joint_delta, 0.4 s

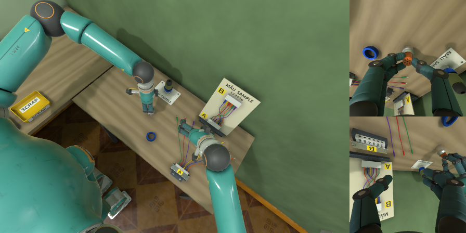R joints 57 76 -18 122 -97 67 115, 517 -197 165, 45 47 -76, -54 82 19, 66, tips 0 -42 145, 12 41 147, -12 41 147. L joints 124 44 -99 97 -76 65 110, 495 17 79, 4 -9 -100, 81 58 -2, 9, tips 0 15 145, 12 -13 147, -12 -11 147. Torso joints 415. Camera 235 -237 794, 38 18 -91, 65 -75 12

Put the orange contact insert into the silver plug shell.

R500500500500500500500501t500500500i500500500m500500500 L503454495438533557476491t500488495i500510495m500509497
